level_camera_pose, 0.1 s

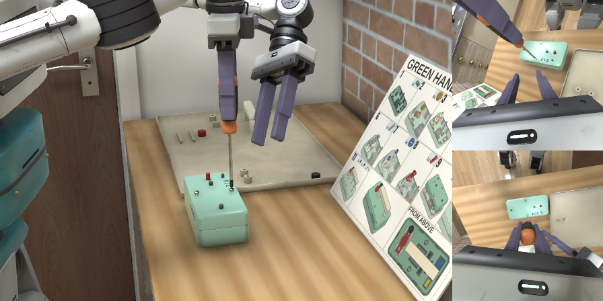R -7 361 1135, 0 100 0, 9 0 100, 29. L 60 429 1185, -24 75 -61, -58 39 72, 46. Base. Camera 574, -1 36 93, 100 3 0
R498590534500600500509500600029 L515607546476575439442539572046 B500500500

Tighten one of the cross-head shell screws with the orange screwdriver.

R498592534500600500511500599001
